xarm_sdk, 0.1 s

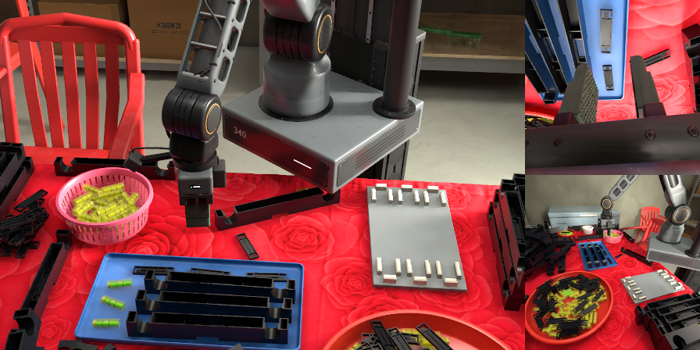R 462 129 139, 0 -1 -100, -68 -74 0, 35. Base. Camera 1058 826 866, -60 -55 -58, -68 73 0
arm.set_servo_cartesian([462.1, 129.3, 138.6, 179.8, -0.4, -42.7])
arm.set_gripper_position(317)
base.move(0.0, 0.0, 0.0)

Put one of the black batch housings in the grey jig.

arm.set_servo_cartesian([474.9, 168.4, 115.5, 180.3, 0.1, -48.7])
